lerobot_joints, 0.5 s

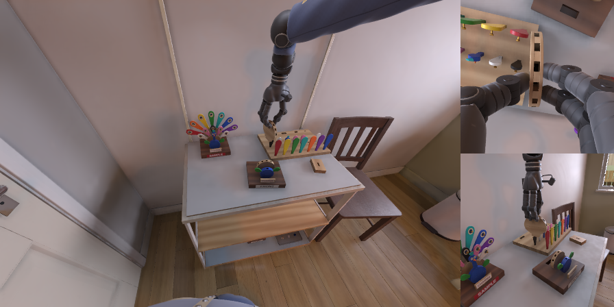R joints 130 19 -127 96 -64 34 45, 803 -82 970, 0 0 -100, -46 89 0, 9, tips 0 -18 176, 15 13 178, -15 14 178. Torso joints 512. Base. Camera 140 9 1336, 74 12 -66, 15 -99 0
{"j1.pos": 130.0, "j2.pos": 18.7, "j3.pos": -127.4, "j4.pos": 96.0, "j5.pos": -63.8, "j6.pos": 34.5, "j7.pos": 45.2, "grip.pos": 6, "thumb_x.pos": 0.0, "thumb_y.pos": -18.2, "thumb_z.pos": 176.5, "index_x.pos": 15.2, "index_y.pos": 13.3, "index_z.pos": 178.0, "middle_x.pos": -15.2, "middle_y.pos": 13.6, "middle_z.pos": 177.7, "t1.pos": 512.0, "forward.pos": 0.0, "left.pos": 0.0, "turn_left.pos": 0.0}

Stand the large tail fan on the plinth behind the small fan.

{"j1.pos": 132.9, "j2.pos": 20.7, "j3.pos": -127.0, "j4.pos": 107.5, "j5.pos": -60.0, "j6.pos": 33.5, "j7.pos": 5.1, "grip.pos": 0, "thumb_x.pos": 0.0, "thumb_y.pos": -1.7, "thumb_z.pos": 169.6, "index_x.pos": 15.2, "index_y.pos": 2.3, "index_z.pos": 172.8, "middle_x.pos": -15.2, "middle_y.pos": 3.4, "middle_z.pos": 173.5, "t1.pos": 511.3, "forward.pos": 0.0, "left.pos": 0.0, "turn_left.pos": 0.0}
